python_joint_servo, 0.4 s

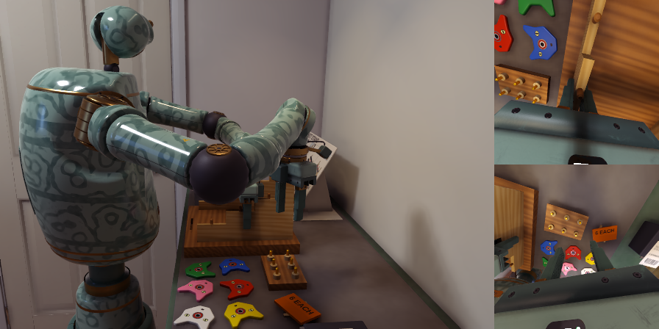R joints 77 57 -65 111 130 -128 75, 434 -288 193, -1 0 -100, 37 -93 0, 50. L joints 81 -1 -93 87 108 -98 110, 385 -97 88, -2 -9 -100, 15 98 -9, 12. Torso joints 393. Base. Camera 132 -1051 504, 25 94 -24, 97 -25 2
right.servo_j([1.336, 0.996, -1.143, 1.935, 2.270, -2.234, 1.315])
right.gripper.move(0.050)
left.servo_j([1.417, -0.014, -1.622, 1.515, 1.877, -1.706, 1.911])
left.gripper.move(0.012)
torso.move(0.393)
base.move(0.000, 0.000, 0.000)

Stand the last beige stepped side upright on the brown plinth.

right.servo_j([1.336, 0.995, -1.143, 1.933, 2.269, -2.234, 1.315])
left.servo_j([1.434, -0.056, -1.654, 1.475, 1.904, -1.743, 1.939])
left.gripper.move(0.000)
